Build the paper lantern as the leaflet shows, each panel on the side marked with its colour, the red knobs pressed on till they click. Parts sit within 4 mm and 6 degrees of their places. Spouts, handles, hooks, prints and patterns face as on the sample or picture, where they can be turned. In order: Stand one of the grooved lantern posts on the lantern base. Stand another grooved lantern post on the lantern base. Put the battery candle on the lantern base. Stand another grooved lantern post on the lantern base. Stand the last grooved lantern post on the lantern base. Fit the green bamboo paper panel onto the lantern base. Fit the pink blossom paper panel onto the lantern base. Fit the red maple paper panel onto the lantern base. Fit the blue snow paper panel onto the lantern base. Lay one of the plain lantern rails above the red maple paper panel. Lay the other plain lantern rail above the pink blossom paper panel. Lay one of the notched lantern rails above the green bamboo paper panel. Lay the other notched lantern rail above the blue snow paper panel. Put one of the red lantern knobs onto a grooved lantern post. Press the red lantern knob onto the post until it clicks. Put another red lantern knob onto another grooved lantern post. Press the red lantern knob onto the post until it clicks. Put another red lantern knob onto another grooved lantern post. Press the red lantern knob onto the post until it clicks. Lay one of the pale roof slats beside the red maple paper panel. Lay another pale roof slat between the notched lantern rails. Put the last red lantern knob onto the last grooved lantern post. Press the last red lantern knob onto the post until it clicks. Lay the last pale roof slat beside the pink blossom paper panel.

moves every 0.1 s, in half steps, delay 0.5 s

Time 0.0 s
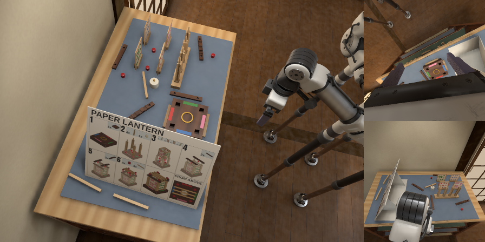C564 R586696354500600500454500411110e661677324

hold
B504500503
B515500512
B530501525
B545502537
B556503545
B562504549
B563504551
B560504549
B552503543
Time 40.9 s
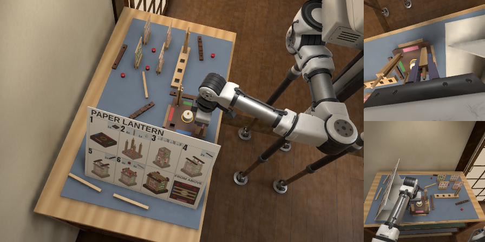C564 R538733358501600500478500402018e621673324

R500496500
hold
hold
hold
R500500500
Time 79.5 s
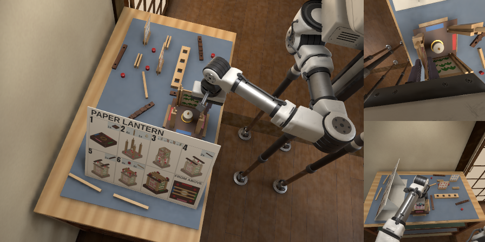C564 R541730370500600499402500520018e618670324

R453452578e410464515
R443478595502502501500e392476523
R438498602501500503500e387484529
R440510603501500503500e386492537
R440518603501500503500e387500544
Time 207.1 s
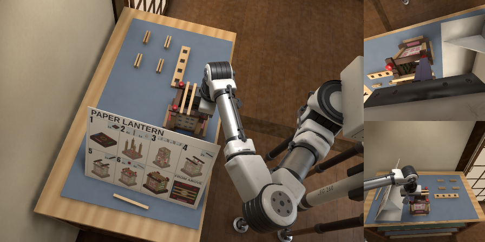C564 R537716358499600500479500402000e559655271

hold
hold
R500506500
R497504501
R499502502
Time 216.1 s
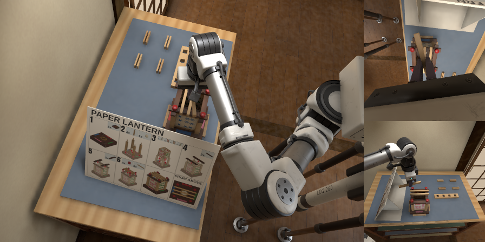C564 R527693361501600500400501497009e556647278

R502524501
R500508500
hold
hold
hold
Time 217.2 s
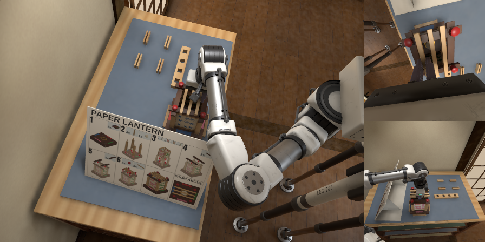C564 R534716372501600500402500521009e548657283

hold
hold
hold
R500500500498500499510
R500500500498500499507
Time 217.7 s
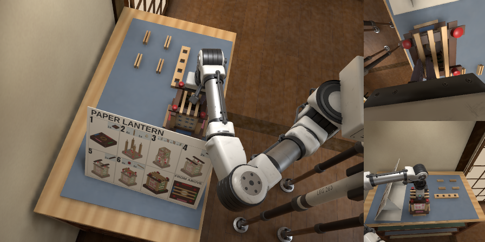C564 R534719372501600500402501521009e547659283

hold
hold
hold
hold
R501494498
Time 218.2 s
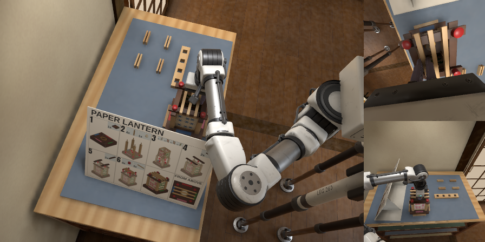C564 R534720372501600500402501521009e547659283

R503482499
R513462495
R529442489e520466489
R540430483499500502540
R546426479500500500540
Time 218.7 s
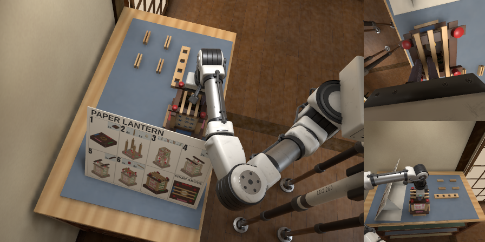C564 R534720372501600500402501521016e547659283

R540436483500500500540
R527454488500500500540
R516474494500500500540
R508490497501500498540
R503498499501500498536
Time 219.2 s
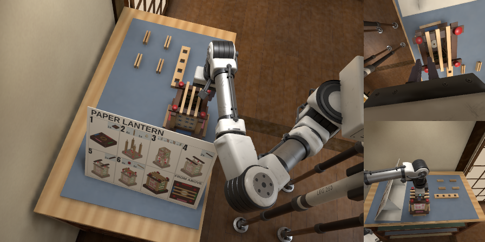C564 R540707369500600499402500521016e551653281

hold
hold
hold
hold
hold
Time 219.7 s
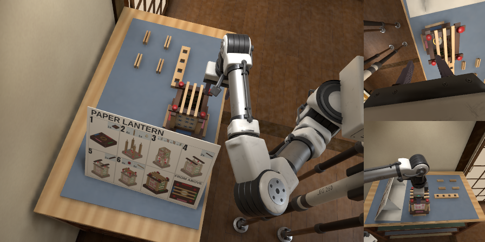C564 R546698367500600500402500521061e555650278

hold
hold
hold
hold
hold
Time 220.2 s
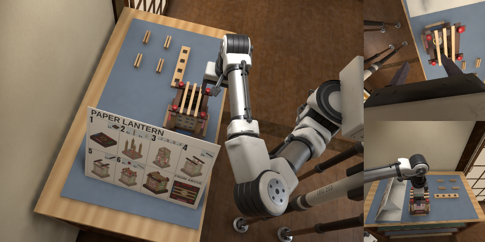C564 R545698367501600500402500521080e555650278

hold
hold
hold
hold
hold
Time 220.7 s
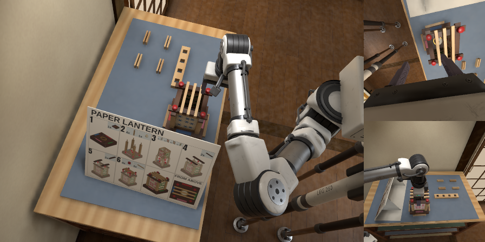C564 R545698367501600500402500521080e555650278

done
